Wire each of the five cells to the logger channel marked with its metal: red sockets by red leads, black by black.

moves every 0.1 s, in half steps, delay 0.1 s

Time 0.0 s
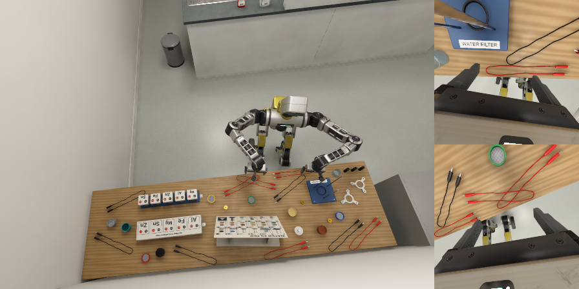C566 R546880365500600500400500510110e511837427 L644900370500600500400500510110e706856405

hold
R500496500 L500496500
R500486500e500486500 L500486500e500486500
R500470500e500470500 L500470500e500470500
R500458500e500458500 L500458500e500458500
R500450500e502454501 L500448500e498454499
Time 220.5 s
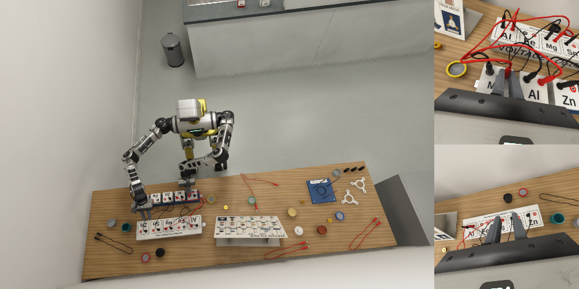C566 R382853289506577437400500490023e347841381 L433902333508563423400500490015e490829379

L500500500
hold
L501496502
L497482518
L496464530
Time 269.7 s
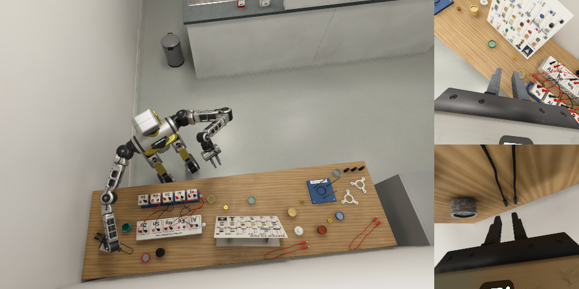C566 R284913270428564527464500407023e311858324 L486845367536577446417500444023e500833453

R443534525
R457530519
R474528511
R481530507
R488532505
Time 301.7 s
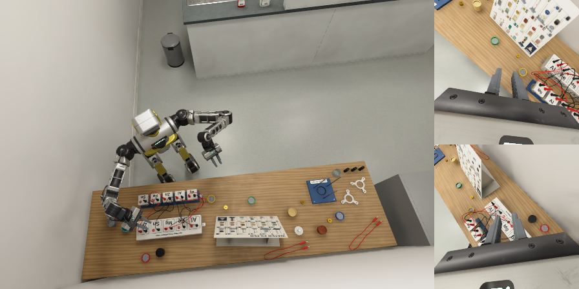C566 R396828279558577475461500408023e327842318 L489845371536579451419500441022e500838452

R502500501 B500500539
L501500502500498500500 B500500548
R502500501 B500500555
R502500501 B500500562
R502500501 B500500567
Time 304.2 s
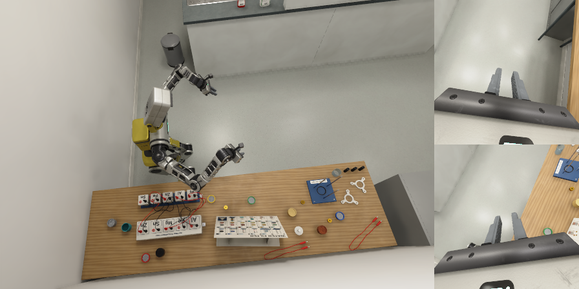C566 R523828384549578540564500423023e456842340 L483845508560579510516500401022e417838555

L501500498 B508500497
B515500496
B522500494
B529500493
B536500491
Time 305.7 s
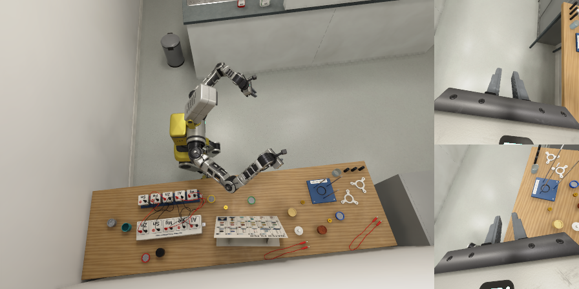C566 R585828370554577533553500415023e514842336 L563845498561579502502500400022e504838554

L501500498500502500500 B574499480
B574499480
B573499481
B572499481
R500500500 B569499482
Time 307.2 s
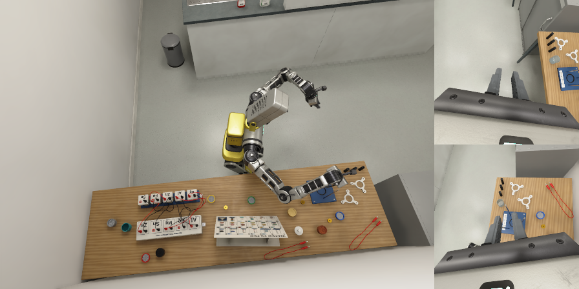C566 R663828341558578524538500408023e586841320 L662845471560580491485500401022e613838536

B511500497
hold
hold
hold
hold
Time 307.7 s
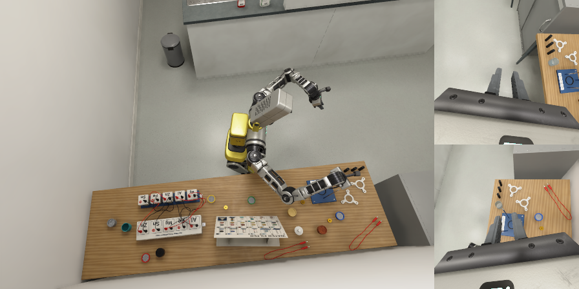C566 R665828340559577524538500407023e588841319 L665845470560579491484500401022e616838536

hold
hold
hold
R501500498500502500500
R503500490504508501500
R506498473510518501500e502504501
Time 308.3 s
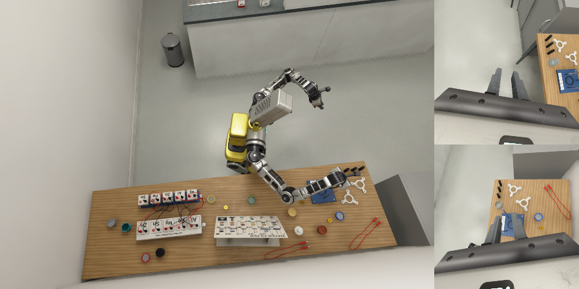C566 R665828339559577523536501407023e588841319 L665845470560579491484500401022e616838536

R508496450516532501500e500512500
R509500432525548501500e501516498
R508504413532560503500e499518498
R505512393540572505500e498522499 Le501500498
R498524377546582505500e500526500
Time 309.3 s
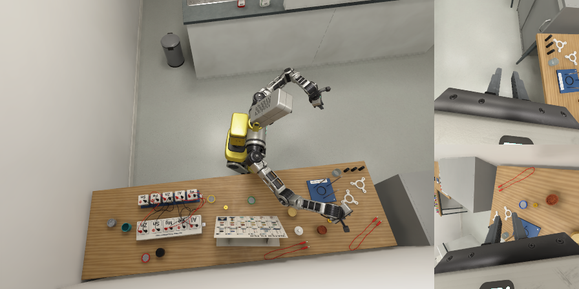C566 R658846283562579496424558472023e587854319 L665845470560579491484500401022e616838536

R420626386560606521500e488536499
R411634404557604525500e487536501
R407634426553600525500e487536501
R407630447547592526500e488534499
R410620464540582526500e487532501
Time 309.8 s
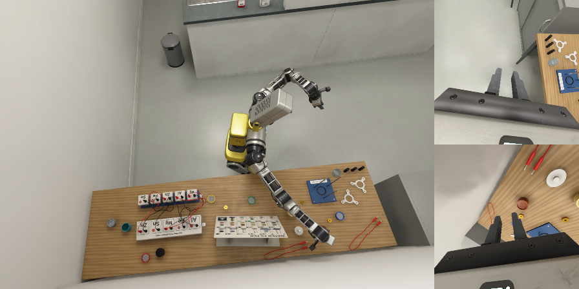C566 R635880260538593494434531569023e583863318 L665845470560579491484500401022e616838536

R417604478534570526500e489526503
R429586488526558524500e491520502
R443568494519546520500e493516502
R461548499515532515500
R477528502508518508500
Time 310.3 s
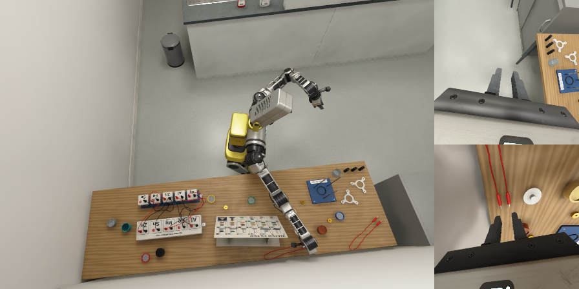C566 R618901257519598504473502596023e581869319 L665845470560579491484500401022e616837536

R489510501503508505500
hold
hold
hold
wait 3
R504522501500498500500
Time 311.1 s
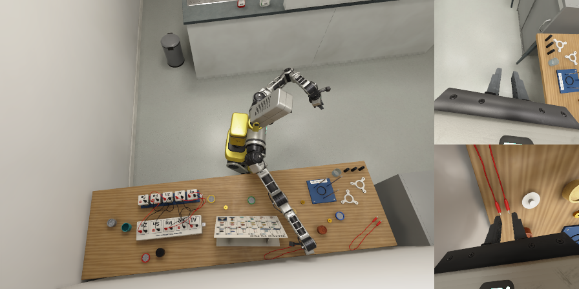C566 R617903257517599504477500597023e580869319 L665845470560579491484500401022e616838536

R510546503
R515566506500496500500
R517568507500496500500
R513558504500496500500
R510544503
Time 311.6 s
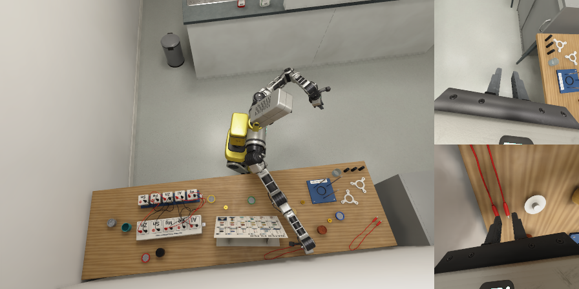C566 R620916258516599505474500597023e580873320 L665845470560579491484500401022e616838536

R508534502
R508532502
R508530502
R508528502
R506516500
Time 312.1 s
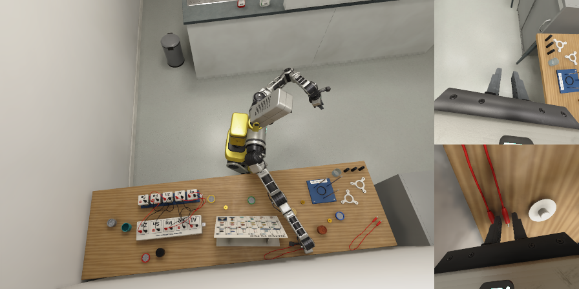C566 R622925259516599505473500596023e580874321 L665845470560579491484500401022e616838536

R503504497
hold
hold
R500500500500500500477
hold
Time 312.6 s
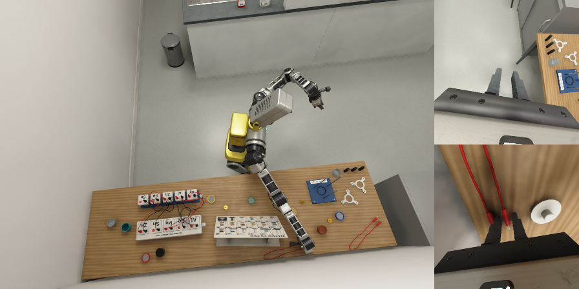C566 R623927259517599505473500596023e580873320 L665845470560579491484500401022e616838536

hold
hold
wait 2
R500472500 L500500500500500500540
R501442498 L500500500500500500540
R507416498497500497500 L500500500500500500540
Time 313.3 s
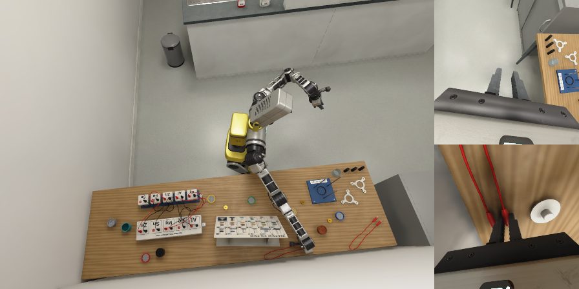C566 R623923259517599505473500596011e581872320 L665845470560579491484500401043e616838536

R513406497496502493500 L500500500500500500531
R530400496492504483500
R550394493487504473500
R567386492483506466500
R574378490478508460500
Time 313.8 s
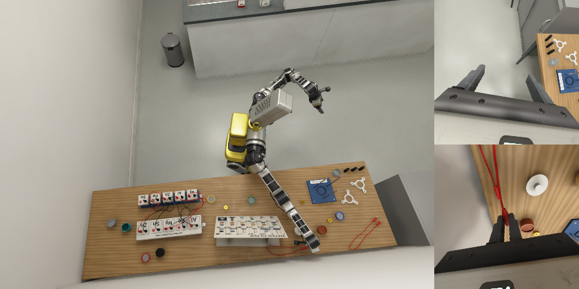C566 R631897257531595496477511597011e586867322 L665845470560579491484501401089e616837536

R574372488477510458500
R568368488477510456500
R558362492480512455500
R545358494480512455500
R532354497481514455500
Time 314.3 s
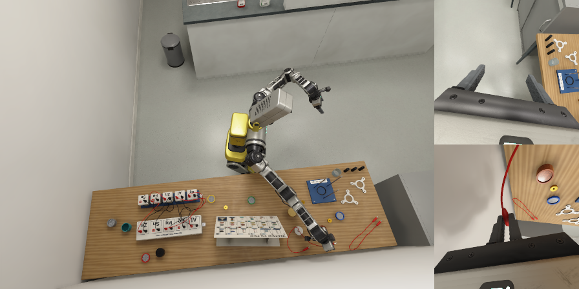C566 R648861255563573474496536593011e594860327 L665845470560579491484501401089e616837536

R521352500484514454500
R508350500484516454500
R495352503486516454500
R482352505486516453500
R471354506486516453500
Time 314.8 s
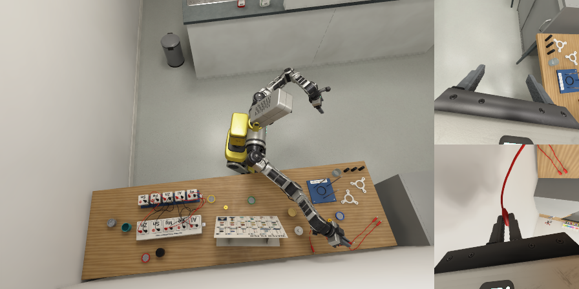C566 R651822255581538455526545585011e600851331 L665845470560579491484501401089e616837536

R458358509489518451500
R445362511493518452500e511472513
R434368514493518452500
R428370519493518452500
R436374536492512456500
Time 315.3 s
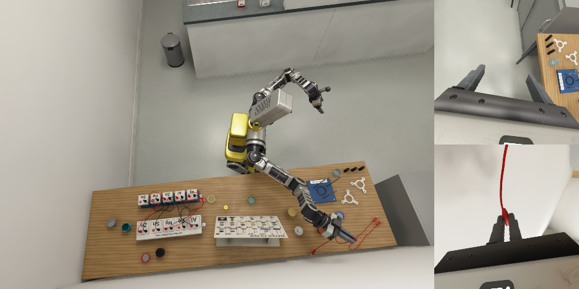C566 R637785258580497440558534574011e604842335 L665845470560579491484501401089e616838536

R447376554490506462500
R471384575487496471500
R494396596483488481500
R518410613480482490500e512468532
R530422621478478498500
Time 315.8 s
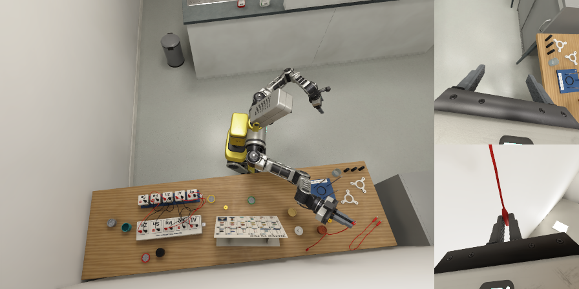C566 R628755277576468443564525572011e607831344 L665845470560579491484501401089e616838536

R533432626479476502500
R529440631479476502500
R526446636476476504500
R523454638476478506500e508476540
R519460638476478506500e506478539
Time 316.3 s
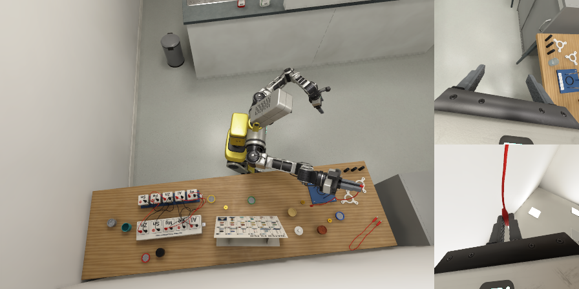C566 R636738311586461468548542577011e610823355 L665845470560579491484500401089e616838536

R516466642477478506500e506478545
R511474644475478507500e505478547
R509480646475478507500e503480547
R503488644474478509500
R500494646474480509500
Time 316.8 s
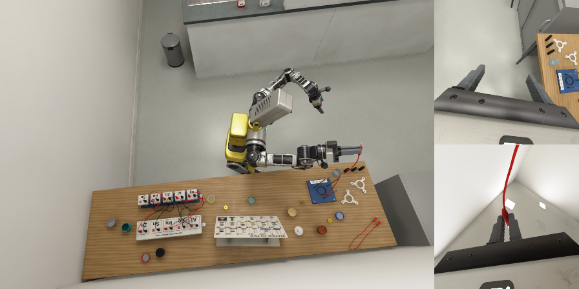C566 R640730349593463494529561574011e611818367 L665845470560579491484500401089e616838536

R497500643474482509500
R495504634476482510500
R494506609481486507500
R497504578486490504500
R499502539493494504500
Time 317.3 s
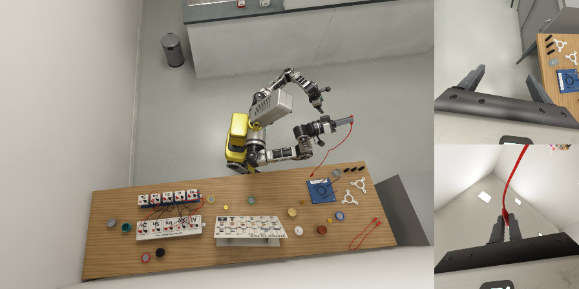C566 R639731383595471514514577562011e611815379 L665845470560579491484500401089e616838536

R501500513
hold
hold
hold
hold
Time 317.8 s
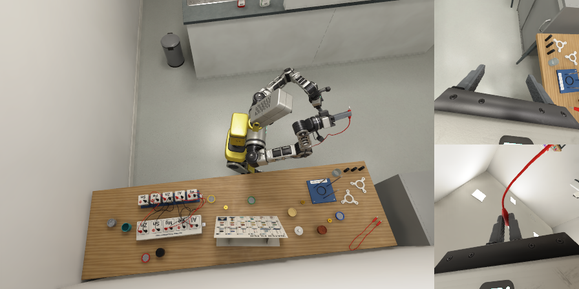C566 R639731386595473517511578561011e610814380 L665845470560579491484500401089e616838536

hold
R498500499499500498500e502502486
R498498499e500500469
R498498499500500500500e497498451
R502500501e495496445
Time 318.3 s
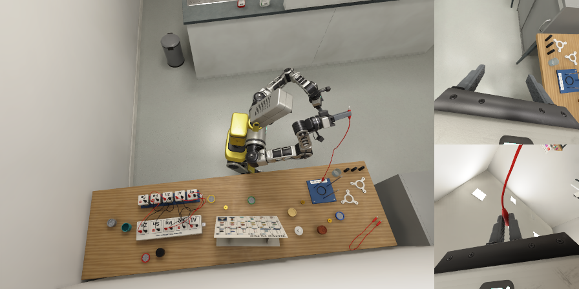C566 R639731386595472517512578561011e610814374 L665845470560579491484500401089e616838536

R502502501e497498460
R502502501e499500481
hold
R500500500499500502500
hold
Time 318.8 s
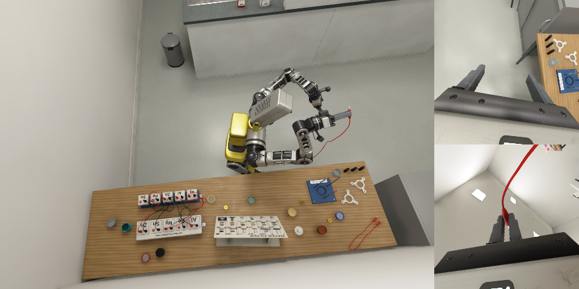C566 R639731386595473517512578561011e610814369 L665845470560579491484500401089e616838536

hold
hold
hold
B497500500
B490500499
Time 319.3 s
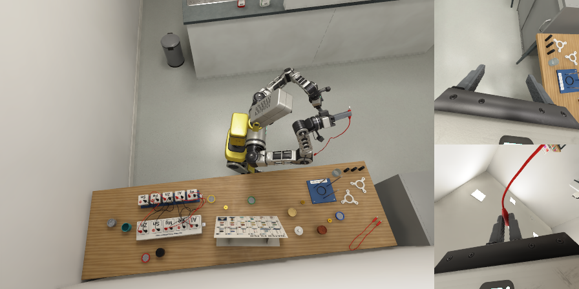C566 R639731386595474517511579561011e609814369 L665845470560579491484500401089e616838536

B480500497
R496498501 B470500496
B461500495
B453500495
B446500494
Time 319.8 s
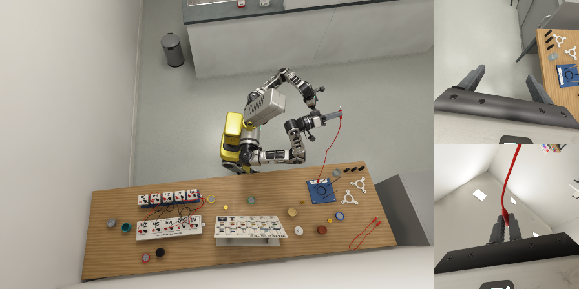C566 R625731387595473516512579561011e592814370 L652845471560580490483500401089e601838537

B441501493
B436501492
B433501491
B430500491
R498500499 B429500491
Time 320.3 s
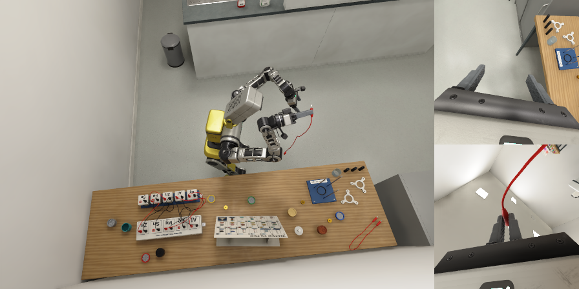C566 R590731391596473513514579560011e556814375 L620845473560579488480500402089e570838541

B430500492
B432501492
B434501492
B438501492
B444500493
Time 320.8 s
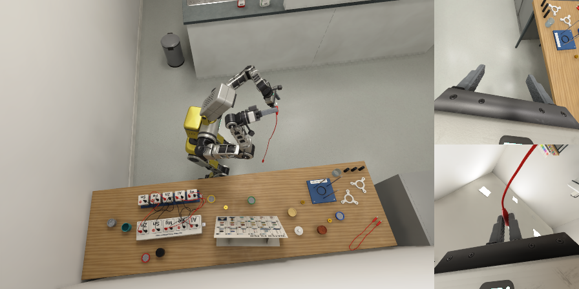C566 R553731395596473510515579560011e519814380 L585845477559579486477500403089e538838546

B451500494
B459500495
B467500496
B476500497
B485500498
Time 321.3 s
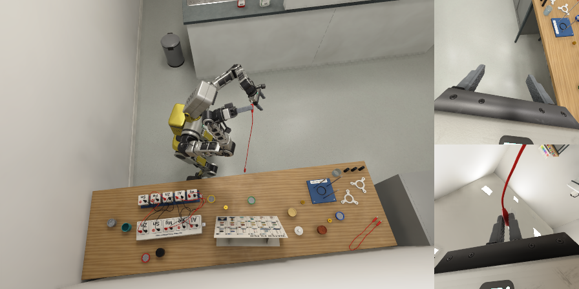C566 R529731399596473508517579559011e498814384 L563845480559579485475500403089e519838550

hold
B500500496
B501500490
B500500482
B499500474
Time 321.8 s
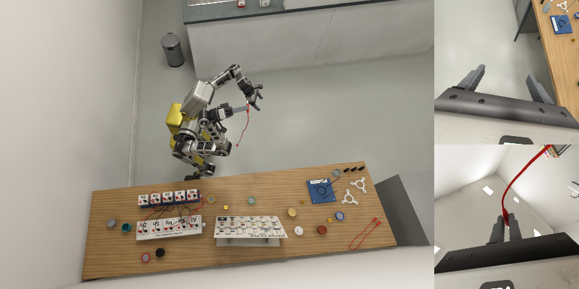C566 R526731397596474506518579559011e494814382 L562845478559579484473500404089e521838548

B500500467
R501500498 L501500498 B500500461
B500500454
B499500448
B500500442
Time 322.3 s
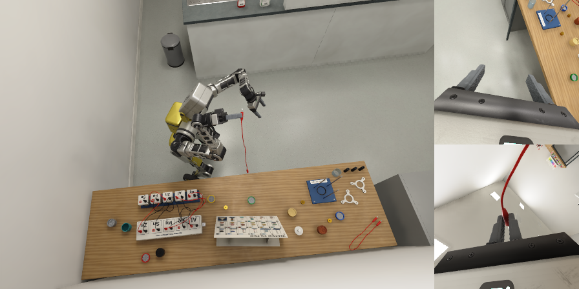C566 R517731384596473493526579556011e482814374 L563845459556579476460500408089e534838533

R498500499 L501500498 B500500437
B500500433
B500500428
R498500499 B500500424
L498500499 B500500421
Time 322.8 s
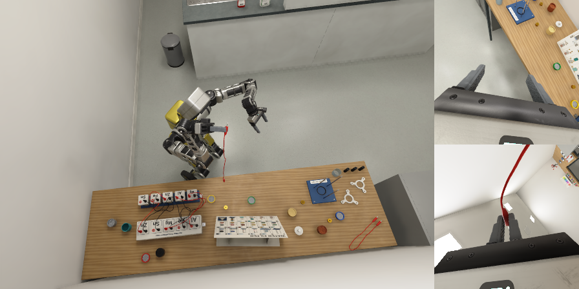C566 R496731366591473469539579548011e460814364 L560845427548579463439500421089e550838504

B500500419
B500500416
B500500415
B500500414
B500500414
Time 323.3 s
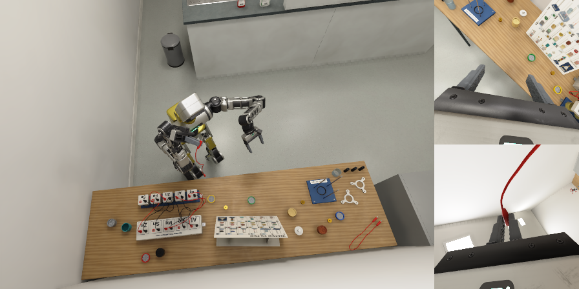C566 R466731350578473443552579534011e430814359 L545845389535580450418500443089e559837466

B500500414
B500500415
B500500417
B500500420
B500500423
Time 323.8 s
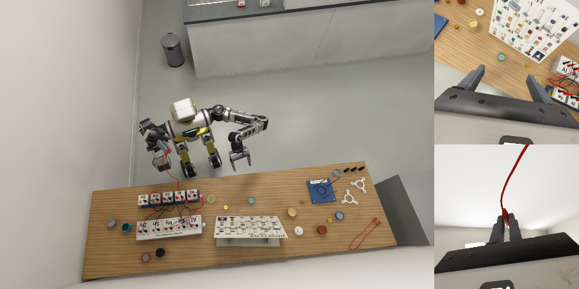C566 R431731345556473422560579516011e400814365 L518845358518580442404501472089e555837426

B500500426
B500500430
B500500435
B500500440
L502500501 B500500446
